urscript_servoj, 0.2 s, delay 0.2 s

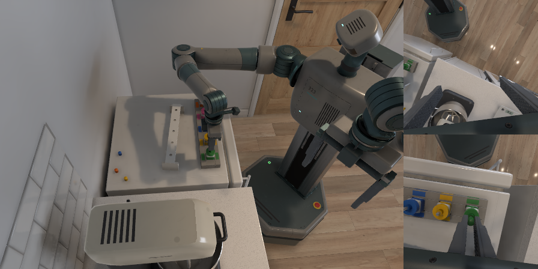R joints 86 47 -77 124 -87 100 -69, 496 -212 962, 0 0 -100, 56 83 0, 14. L joints 146 32 -114 79 -46 108 -135, 538 235 1351, 0 0 -100, 0 100 0, 128. Torso joints 663. Base. Camera 993 278 1940, -41 -45 -79, -77 64 3
servoj([1.5013, 0.8121, -1.3460, 2.1623, -1.5155, 1.7377, -1.1989]) # right
rq_move(227) # right
servoj([2.5529, 0.5511, -1.9860, 1.3836, -0.8022, 1.8781, -2.3642]) # left
rq_move(0) # left
set_torso([0.663])
set_base([0.000, 0.000, 0.0000])

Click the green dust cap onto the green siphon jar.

servoj([1.4786, 0.8145, -1.3562, 2.1661, -1.5432, 1.7234, -1.2020]) # right
rq_move(242) # right
set_base([0.000, 0.000, 0.0003])
